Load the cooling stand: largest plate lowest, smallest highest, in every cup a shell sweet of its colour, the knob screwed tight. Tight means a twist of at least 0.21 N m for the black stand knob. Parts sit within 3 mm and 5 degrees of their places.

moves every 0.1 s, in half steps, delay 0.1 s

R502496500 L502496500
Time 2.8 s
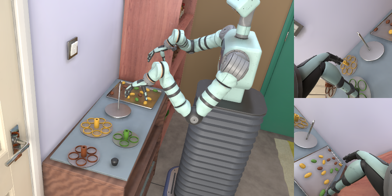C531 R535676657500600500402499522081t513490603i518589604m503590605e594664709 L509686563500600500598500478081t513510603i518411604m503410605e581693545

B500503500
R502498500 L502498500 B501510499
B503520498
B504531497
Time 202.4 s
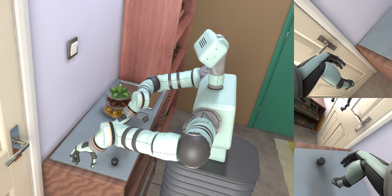C531 R491713506501600501406501465045t513511604i518568605m504568605e528681586 L465692446500600500595500470045t513490605i518432606m503432606e546626398

R500550435498514502500
R500550464500508502500
R500538486500504500500
R502522498498502500500
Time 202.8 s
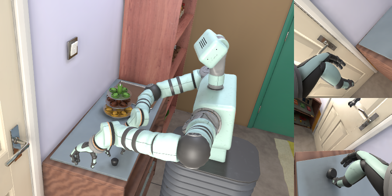C531 R490723496500600501404501472045t513511604i518568605m504568605e529684576 L466692446500600500595500469045t513490605i518432606m503432606e546626398

R502510502
hold
hold
hold
R502508502t500505500i500495500m500495500
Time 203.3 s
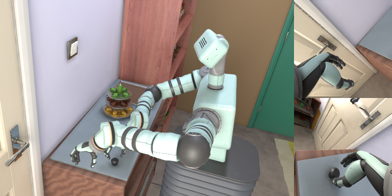C531 R490725496500600500404500472045t513511604i518568605m504568605e530686575 L466692446500600500595500469045t513490605i518432606m503432606e546626398

R502520502
R502526502t500505500m500495500
R502526502t500504500i500496500m500495500
R502518502t500504500i500496500m500495500
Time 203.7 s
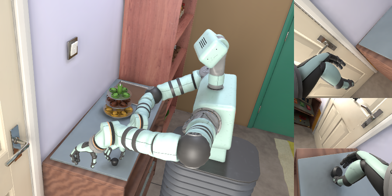C531 R490729496500600500404500472036t513515604i518564605m504564605e531688575 L466692446500600500595500469045t513490605i518432606m503432606e546626398

R502510502i500496500m500495500
R502504502t500498500i500496500m500497500
Rt500503500i500499500m500499500
Rt501512498i500494499m500497499
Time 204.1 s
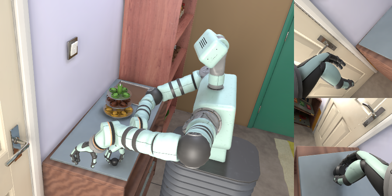C531 R490732496500600500404500472031t513516604i518559605m504559605e532689575 L466692446500600500595500469045t513490605i518432606m503432606e546626398

Rt502521495i500490498m500495498
R502496502t502522494i500489497m500494498
R502490502t502522494i499487497m500492498
R502476502t501518495i499489497m500492498
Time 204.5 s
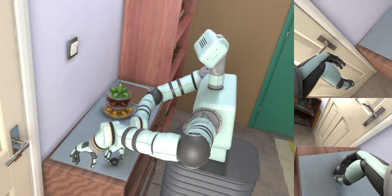C531 R490732496500600500404500472027t513519604i518559605m503559605e532690575 L466692446500600500595500469045t513490605i518432606m503432606e546626398

R502464502t500514497i499491498m500493498
R502472502
hold
hold
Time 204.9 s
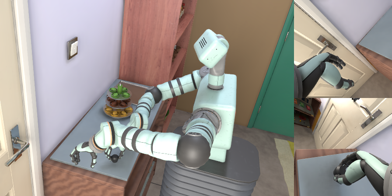C531 R490727496500600500404500472027t513519604i518559605m503559605e531688575 L466692446500600500595500469045t513490605i518432606m503432606e546626398

hold
R502482502
R503462504
R504436514500496500500
R502418528500490500500
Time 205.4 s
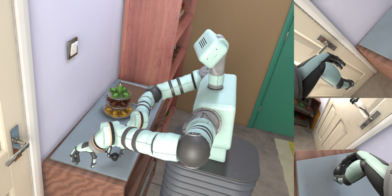C531 R490724496500600500404500472028t513519604i518559605m503559605e530686576 L465692446500600500595500469045t513490605i518432606m503432606e546626398

R500416551500480500500t501516496
R499426571500472500500t501519495i500489497m501493498
R499444585500466500500t501521494i499488496m501492497
R498460593500464500500i499487496
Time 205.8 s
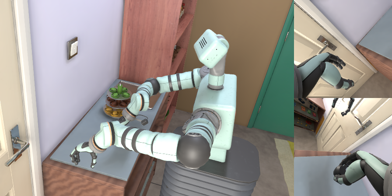C531 R490707506500600500409500459027t513519604i518558605m503559605e528680587 L466692446500600500595500469045t513490605i518432606m503432606e546626398

R499468595500464498500t502522494
R498472593500462498500
R498472593500462500500
R499474595500464500500
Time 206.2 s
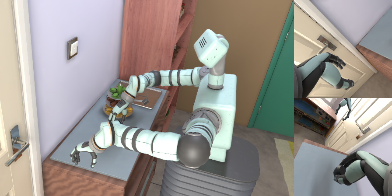C531 R489700526500600500423500436027t513519604i517558605m503559605e533678607 L466692446500600500595500469045t513490605i518432606m503432606e546626398

R499474595500464500500
R497472596500462500500
R496472594500462498500
R497472596500464498500
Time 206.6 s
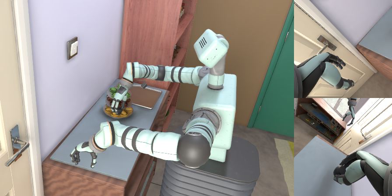C531 R488695547499600500444500417027t513519604i517558605m503559605e541676622 L466692446500600500595500469045t513490605i518432606m503432606e546626398

R497472596500464500500
R499474595500462500500
R499474595500462500500e513484518
R497472596500464500500
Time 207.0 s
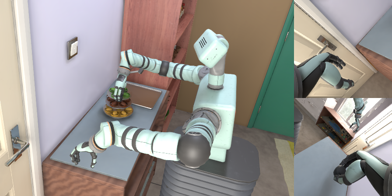C531 R487689567500600500469500405027t513519604i517558605m503559605e547672630 L466692446500600500595500469045t513490605i518432606m503432606e546626398

R497474596500464500500
R496474594500462500500
R498476593502464500500
R498482589502466500500
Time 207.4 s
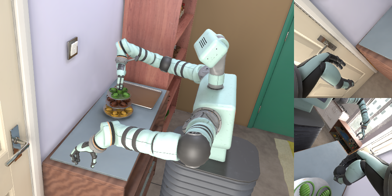C531 R486684587500600500497500400027t513519604i517558605m503559605e548666633 L466692446500600500595500469045t513490605i518432606m503432606e546626398

R498496575500472500500
R500506555500478500500
R501512532502488500500
R502512514502496500500
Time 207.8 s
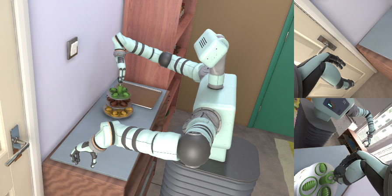C531 R486683604500600499520499402027t513519604i517558605m503559605e547660633 L466692446500600500595500469045t513490605i518432606m503432606e546626398

R503506504502498500500t501515496i500492498m500494498
hold
hold
R502502502t501515497m501495499
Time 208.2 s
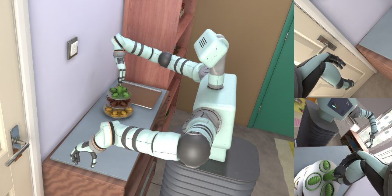C531 R486685605500600500521500402027t513519604i518558605m503559605e547661633 L466692446500600500595500469045t513490605i518432606m503432606e546626398

R502506502t501513497i499493499
R504508499t501512497i499494499
R504508499
R502508502t500511498
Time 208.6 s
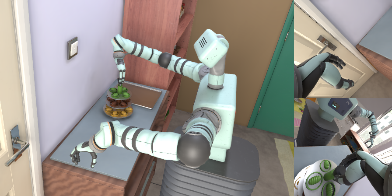C531 R486686605500600500521500402028t513519604i518559605m504559606e547662633 L466692446500600500595500469045t513490605i518432606m503432606e546626398

R502506502500502500500i500494499m500495499
R502502500500508500500t500510498
R504498499498516500500
R504500499500528500500
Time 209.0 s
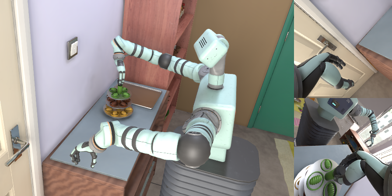C531 R486688605500600501518500402028t513518604i518559605m504559606e548663634 L466692446500600500595500469045t513490605i518432606m503432606e546626398

R502500500500538500500
R502498500500552500500t502512498
R502498500500566500500t502513497i499494498m500495498e540526526
R502500500500580500500t502515497i499493498
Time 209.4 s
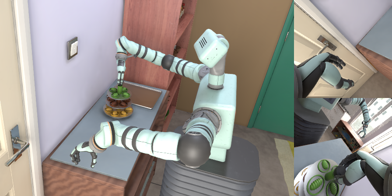C531 R486688605500600500489500401028t512518604i518558605m504559606e553666638 L466692446500600500595500469045t513490605i518432606m503432606e546626398

R502500500500590500500
R502500500500596500500
R502500500500596500500e542492524
R500500500500596500500
